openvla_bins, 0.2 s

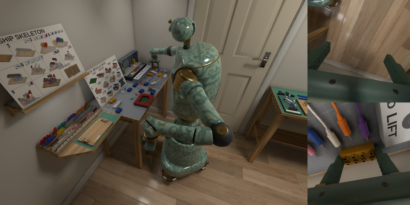R 25 -437 1832, 14 60 79, -88 -29 37, 63. L -11 269 813, 0 79 61, -18 60 -78, 110. Base. Camera 792, 0 -79 -61

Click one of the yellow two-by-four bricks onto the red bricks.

128 121 119 128 128 128 122 128 128 128 128 128 128 255 128 128 128
